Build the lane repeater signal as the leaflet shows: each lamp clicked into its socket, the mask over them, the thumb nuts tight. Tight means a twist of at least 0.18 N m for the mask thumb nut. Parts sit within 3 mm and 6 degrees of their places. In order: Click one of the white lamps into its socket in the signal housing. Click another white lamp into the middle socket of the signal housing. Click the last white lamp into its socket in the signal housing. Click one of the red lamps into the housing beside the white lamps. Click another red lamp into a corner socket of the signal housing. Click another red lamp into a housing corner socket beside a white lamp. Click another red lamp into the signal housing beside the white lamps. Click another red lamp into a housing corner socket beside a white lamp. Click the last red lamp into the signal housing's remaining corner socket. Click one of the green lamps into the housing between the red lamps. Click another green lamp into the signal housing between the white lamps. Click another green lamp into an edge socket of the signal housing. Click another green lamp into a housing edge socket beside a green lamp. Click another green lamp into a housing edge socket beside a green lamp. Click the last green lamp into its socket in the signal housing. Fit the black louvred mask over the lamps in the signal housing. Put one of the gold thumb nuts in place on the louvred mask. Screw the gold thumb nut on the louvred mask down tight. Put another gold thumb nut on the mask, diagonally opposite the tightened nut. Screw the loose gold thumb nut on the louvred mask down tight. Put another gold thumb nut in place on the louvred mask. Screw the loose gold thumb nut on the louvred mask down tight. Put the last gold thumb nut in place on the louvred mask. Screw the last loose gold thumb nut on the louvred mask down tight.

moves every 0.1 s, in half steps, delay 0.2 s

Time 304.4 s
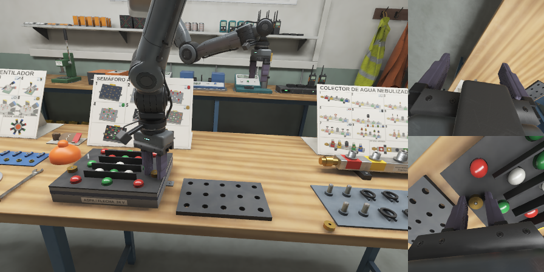C522 R468584384500600500403500525034e496449355 L563533515500600500530500405094e484508545

R500500500500394500500
R500500500500394500500
R500500500501396498500
R500500500501396498500
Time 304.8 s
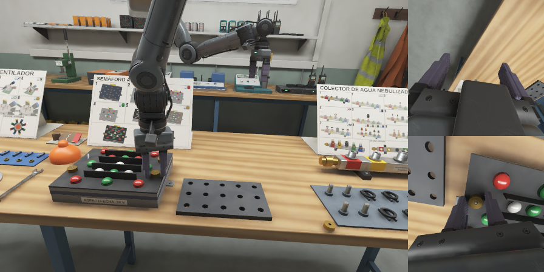C522 R468584384500600500415500448034e496449355 L563533515500600500530500405094e484508545

R498500499500394500500
R500500500498394499500
R500500500498396499500
R500500500500396500500
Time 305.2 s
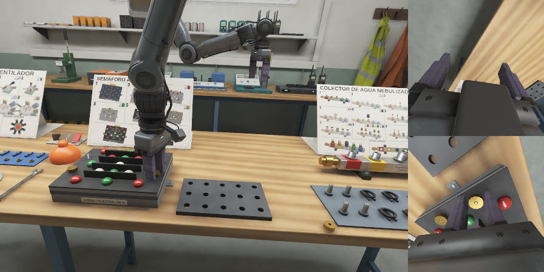C522 R468584384500600500479500402034e496449355 L563533515500600500530500405094e484508545

R500500500500396500500
R500500500500394500500
R499500502500394500500
R500498500500402500500
